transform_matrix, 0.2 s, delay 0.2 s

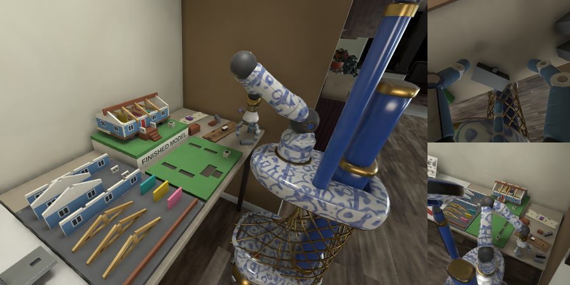R 327 -160 36, 0 0 -100, -81 -58 0, 104, tips 0 -60 147, 52 30 147, -52 30 147. Base. Camera 52 821 558, 39 -77 -51, -87 -48 7
matrix: 0.582 -0.813 -0.004 0.327 -0.813 -0.582 0.003 -0.160 -0.005 0.002 -1.000 0.036; gripper: 0.104; thumb: 0.000 -0.060 0.147; index: 0.052 0.030 0.147; middle: -0.052 0.030 0.147
base: 0.000 0.000 0.000

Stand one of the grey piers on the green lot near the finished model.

matrix: 0.057 -0.998 -0.004 0.333 -0.998 -0.057 0.004 -0.163 -0.005 0.003 -1.000 0.036; thumb: 0.000 -0.061 0.147
